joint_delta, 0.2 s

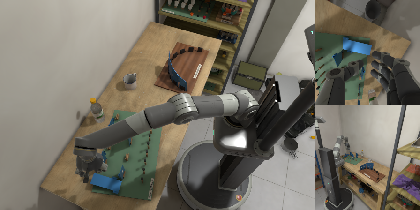R joints -34 56 -10 52 -16 77 0, 729 361 193, 13 1 -99, 99 8 13, 21, tips 0 -23 176, 30 21 178, 0 21 178, -30 21 178. Torso joints 859. Base. Camera 361 697 1338, 9 -55 -83, -99 -15 0

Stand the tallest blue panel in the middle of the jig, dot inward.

R500495500494495513490521t500485500i500515500m500514499r500514500 B500500500
